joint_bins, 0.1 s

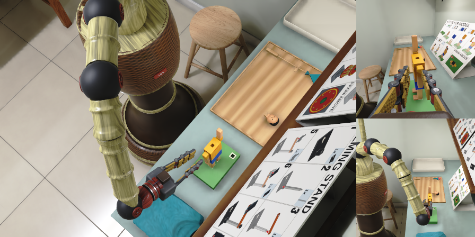R joints 33 65 13 69 -133 -92 26, 593 -126 214, -9 93 -35, 100 9 -1, 28. Torso joints 381. Base. Camera 1010 -303 1541, -39 16 -91, 59 80 -12

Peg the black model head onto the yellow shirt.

133 112 136 149 139 145 123 55 128 128 128 128
